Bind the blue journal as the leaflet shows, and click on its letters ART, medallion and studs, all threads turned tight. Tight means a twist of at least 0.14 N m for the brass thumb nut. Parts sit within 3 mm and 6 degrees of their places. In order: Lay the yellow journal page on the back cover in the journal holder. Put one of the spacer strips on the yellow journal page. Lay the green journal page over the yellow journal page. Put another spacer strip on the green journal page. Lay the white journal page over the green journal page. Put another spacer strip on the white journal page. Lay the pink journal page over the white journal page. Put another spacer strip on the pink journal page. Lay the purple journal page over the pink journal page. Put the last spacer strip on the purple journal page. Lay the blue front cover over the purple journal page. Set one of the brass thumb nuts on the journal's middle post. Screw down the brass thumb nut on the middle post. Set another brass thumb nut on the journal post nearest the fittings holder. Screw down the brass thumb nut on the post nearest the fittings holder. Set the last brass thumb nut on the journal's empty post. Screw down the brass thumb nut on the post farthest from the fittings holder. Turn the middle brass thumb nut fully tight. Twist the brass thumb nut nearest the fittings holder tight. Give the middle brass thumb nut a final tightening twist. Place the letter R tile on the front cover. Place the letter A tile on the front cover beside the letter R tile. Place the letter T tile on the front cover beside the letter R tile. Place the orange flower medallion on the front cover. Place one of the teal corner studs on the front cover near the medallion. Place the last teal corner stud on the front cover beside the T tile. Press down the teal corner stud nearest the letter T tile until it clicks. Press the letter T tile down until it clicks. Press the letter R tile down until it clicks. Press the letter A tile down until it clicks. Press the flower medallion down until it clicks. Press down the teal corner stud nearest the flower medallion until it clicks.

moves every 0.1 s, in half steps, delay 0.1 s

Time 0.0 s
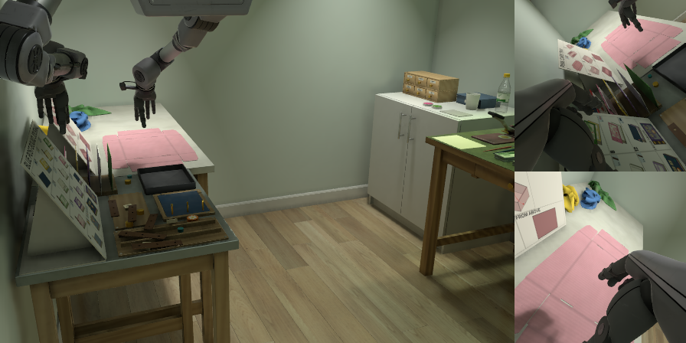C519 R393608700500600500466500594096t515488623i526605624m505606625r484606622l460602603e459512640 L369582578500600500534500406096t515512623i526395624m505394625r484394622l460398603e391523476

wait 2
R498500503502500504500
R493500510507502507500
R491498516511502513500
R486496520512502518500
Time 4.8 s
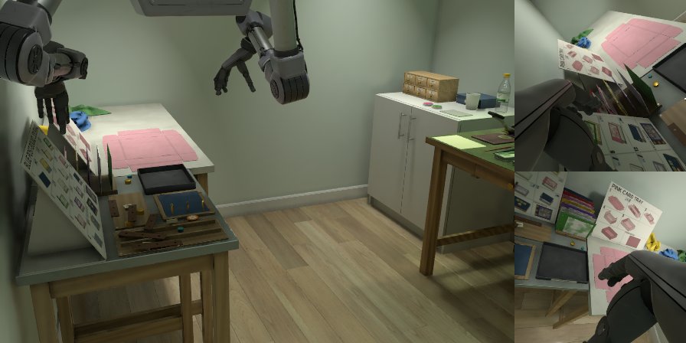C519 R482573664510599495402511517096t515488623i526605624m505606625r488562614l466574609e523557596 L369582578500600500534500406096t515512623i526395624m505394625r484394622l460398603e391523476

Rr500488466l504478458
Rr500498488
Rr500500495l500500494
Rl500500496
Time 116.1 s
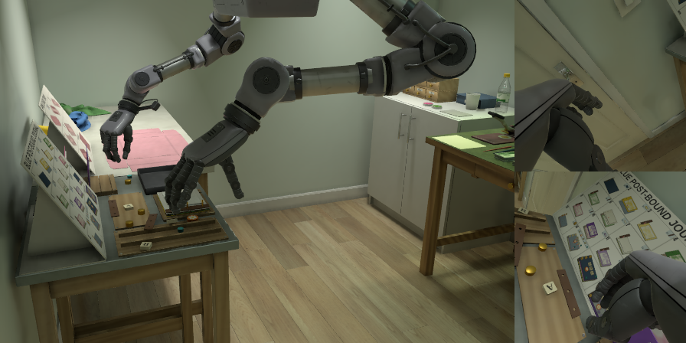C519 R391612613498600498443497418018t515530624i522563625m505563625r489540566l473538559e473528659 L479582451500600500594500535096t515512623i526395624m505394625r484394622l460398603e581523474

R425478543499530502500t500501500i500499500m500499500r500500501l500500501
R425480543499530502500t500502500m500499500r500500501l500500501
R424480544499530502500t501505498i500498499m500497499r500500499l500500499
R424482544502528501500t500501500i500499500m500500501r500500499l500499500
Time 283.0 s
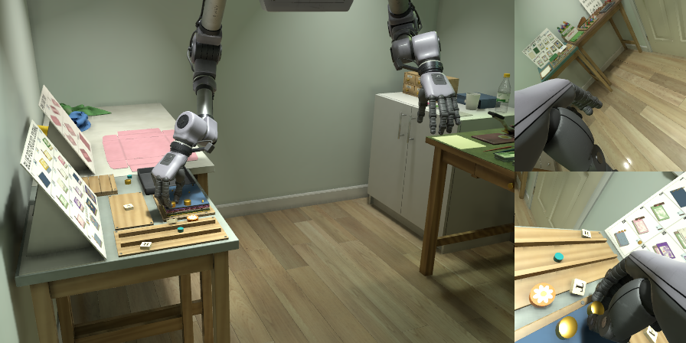C519 R440637577500600500441500419014t515533624i522562625m505561625r488543555l472540551e458541663 L617582581500600500492500600096t515512623i526395624m505394625r484394622l460398603e623523686

R498500499500532500500
R500498497500552500500
R501500498500560500500
R501500498500560500500
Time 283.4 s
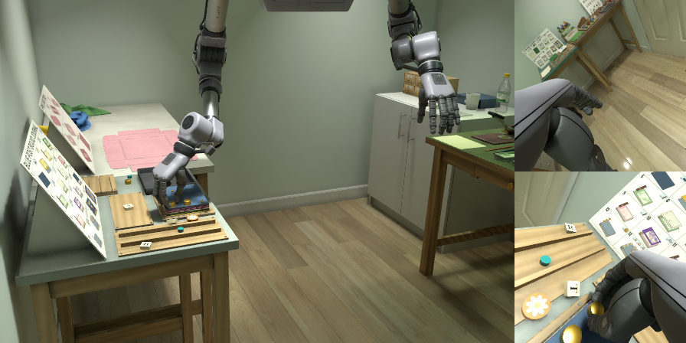C519 R440637577500600500419500442014t514533624i522562625m505561624r488543555l472540551e465545660 L617582581500600500492500600096t515512623i526395624m505394625r484394622l460398603e623523686

R500500497500560500500
R498500499500560500500
R498500499502560501500t503512496
R498500499502562501500
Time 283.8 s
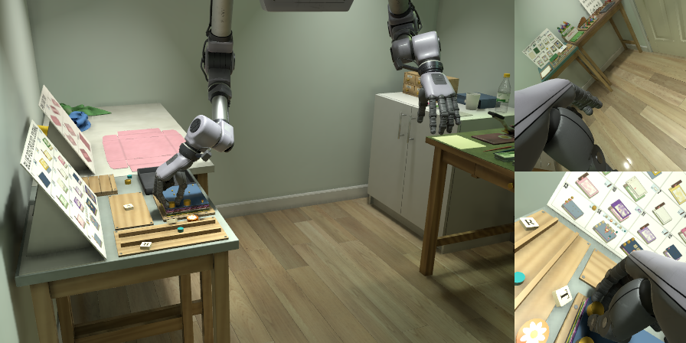C519 R440637577501600500401501483013t514533624i522562625m505560624r488543555l472540551e471550653 L617581581500600500492500600096t515512623i526395624m505394625r484394622l460398603e623523686

R498498499502560501500
R498500499502560501500
R500500500502560501500
R499498502502560501500
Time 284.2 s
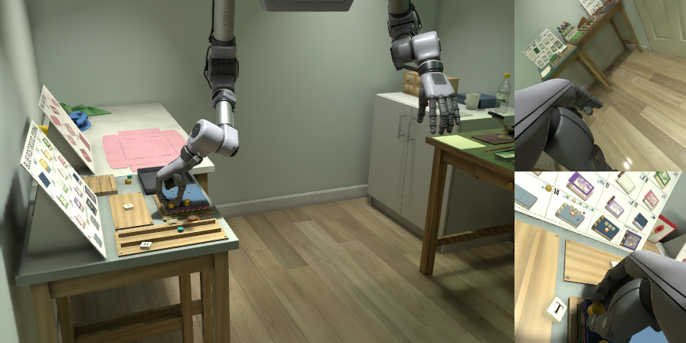C519 R440637577500600500404500528013t514533624i522561625m505561625r488543555l472540551e474554643 L617582581500600500492500600096t515512623i526395624m505394625r484394622l460398603e623523686

R499500502500560500500
R499500502500556500500t504511497
R499500502502546501500
R498498499503532500500
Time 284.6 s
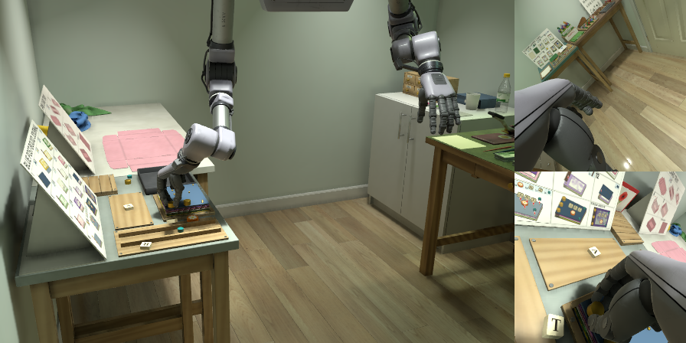C519 R440637577500600500423500564013t514533624i522562625m505560624r488543555l472540551e472557635 L617581581500600500492500600096t515512623i526395624m505394625r484394622l460398603e623523686

R498498499501514498500
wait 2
Rt503507498i500496499m500498499
Rt500501500i500499500m500499500
R497496498500490503500t500499500i500501500m500501500
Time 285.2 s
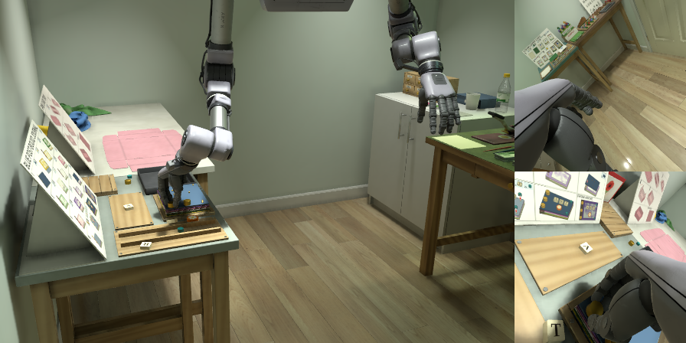C519 R440637577500600500427500569014t514533624i522562625m505560624r488543555l472540551e471557633 L617582581500600500492500600096t515512623i526395624m505394625r484394622l460398603e623523686

R500490497503462507500
R503488500506432509500t501500500i500501500m500501500
R505492503505406511500t501500500i500502500m500501500
R504496505501390508500t500498500i500502500m500503500r500499502l500499501
